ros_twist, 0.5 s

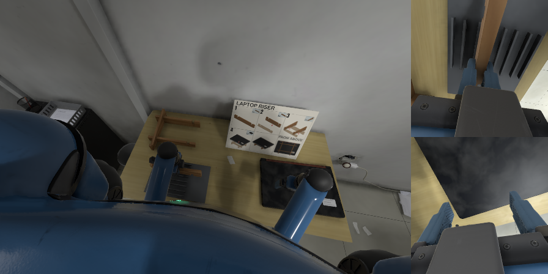R 352 -301 881, 10 -4 -99, 0 -100 4, 94. L 300 233 845, 2 0 -100, -99 -12 -2, 14. Base. Camera 95 20 1603, 49 15 -86, 29 -96 0

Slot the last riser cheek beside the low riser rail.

right_twist: {linear: {x: 0.000, y: 0.000, z: 0.000}, angular: {x: 0.00, y: 0.00, z: 0.00}}
right_gripper: {position: 0.094}
left_twist: {linear: {x: 0.057, y: 0.006, z: 0.115}, angular: {x: 0.01, y: -0.25, z: 0.31}}
left_gripper: {position: 0.000}
cmd_vel: {linear: {x: 0.000, y: 0.000}, angular: {z: 0.000}}
